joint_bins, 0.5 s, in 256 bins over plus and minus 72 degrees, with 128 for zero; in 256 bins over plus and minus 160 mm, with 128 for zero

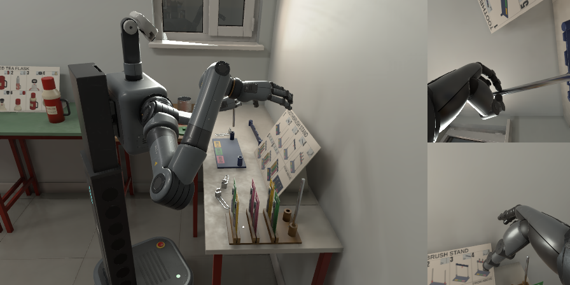R joints -30 65 79 144 -117 83 -97, 392 -376 442, 75 11 -65, 45 -81 39, 96, tips 17 -13 122, 29 106 123, 6 107 125, -18 107 121. L joints 22 43 -48 110 -55 -55 28, 623 151 226, 82 56 -12, -56 73 -39, 0, tips 18 -33 107, 25 -54 109, 6 -45 64, -14 -42 57. Torso joints 639. Base. Camera -259 -1067 772, 47 75 -47, 86 -51 3

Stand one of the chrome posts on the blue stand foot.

128 128 128 128 128 128 128 255 128 128 128 128 128 128 128 128 128 128 128 128 126 126 126 125 121 128 133 1 128 128 128 128 128 128 128 128 128 128 128 128 128 128 128 128
